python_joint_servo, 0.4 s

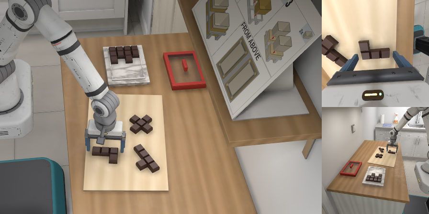R joints 39 25 118 0 38 -118, 415 -287 897, 0 0 -100, -98 19 0, 104. Torso joints 472. Base. Camera 294 -1388 2303, 18 66 -73, 98 -18 8
arm.servo_j([0.680, 0.428, 2.058, 0.003, 0.655, -2.067])
arm.gripper.move(0.104)
torso.move(0.472)
base.move(0.000, 0.000, 0.000)

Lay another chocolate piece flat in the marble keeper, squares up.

arm.servo_j([0.681, 0.445, 2.062, 0.003, 0.635, -2.067])
